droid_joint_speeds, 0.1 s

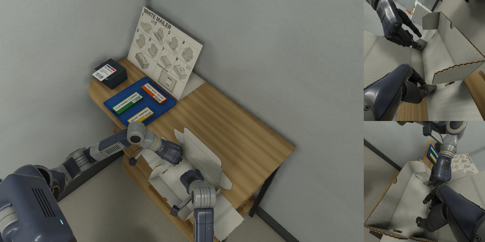R joints 29 60 -51 98 65 -88 -34, 504 -63 923, 25 -5 -97, 22 98 0, 24, tips 15 20 124, 15 74 125, 7 43 74, -10 40 65, -22 39 59. L joints 34 51 -53 94 60 -75 -49, 556 86 885, 42 1 -91, -21 97 -9, 0, tips 11 -42 123, 16 -53 126, 6 -45 63, -10 -43 56, -22 -41 51. Torso joints 478. Base. Camera 138 -393 2019, 41 43 -80, 73 -68 0

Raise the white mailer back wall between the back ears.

[0.41, -0.08, 0.05, 0.78, -0.10, -0.06, 0.05, 0.75, 0.000, 0.000, 0.000, 0.000, 0.000, 0.000, 0.000, 0.000, 0.000, 0.000, 0.000, 0.000, 0.000, 0.000, 0.000, 0.00, 0.01, 0.00, 0.00, 0.00, 0.00, 0.00, 1.00, 0.000, 0.000, 0.000, 0.000, 0.000, 0.000, 0.000, 0.000, 0.000, 0.000, 0.000, 0.000, 0.000, 0.000, 0.000, -0.002, 0.000, 0.000, 0.00]
